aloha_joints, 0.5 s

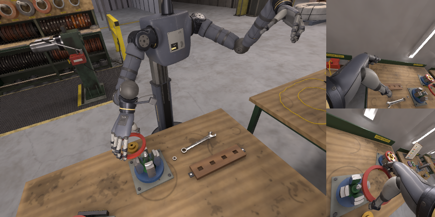R joints 10 39 22 110 12 -101 38, 456 -552 220, 1 -2 -100, 57 -82 2, 96, tips 15 -19 119, 21 114 120, 4 114 122, -12 110 120, -28 104 102. L joints 64 18 -11 92 62 -90 52, 617 95 515, -4 -80 -60, -100 7 -2, 96, tips 15 12 123, 21 -106 124, 4 -106 125, -13 -107 122, -28 -104 102. Torso joints 827. Camera 886 -656 722, -65 42 -63, 61 79 -10
[1.114, 0.316, -0.199, 1.606, 1.085, -1.576, 0.909, 1.00, 0.015, 0.012, 0.123, 0.021, -0.106, 0.124, 0.004, -0.106, 0.125, -0.013, -0.107, 0.122, -0.028, -0.104, 0.102, 0.167, 0.684, 0.379, 1.913, 0.211, -1.755, 0.664, 1.00, 0.015, -0.019, 0.119, 0.021, 0.114, 0.120, 0.004, 0.114, 0.122, -0.012, 0.110, 0.120, -0.028, 0.104, 0.102, 0.827]

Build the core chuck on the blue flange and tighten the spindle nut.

[1.113, 0.317, -0.197, 1.609, 1.086, -1.577, 0.910, 1.00, 0.015, 0.012, 0.123, 0.021, -0.106, 0.124, 0.004, -0.106, 0.125, -0.013, -0.107, 0.122, -0.028, -0.104, 0.102, 0.199, 0.559, 0.206, 1.851, -0.012, -1.757, 0.904, 1.00, 0.012, -0.012, 0.121, 0.020, 0.105, 0.123, 0.004, 0.109, 0.123, -0.011, 0.103, 0.122, -0.028, 0.104, 0.102, 0.828]
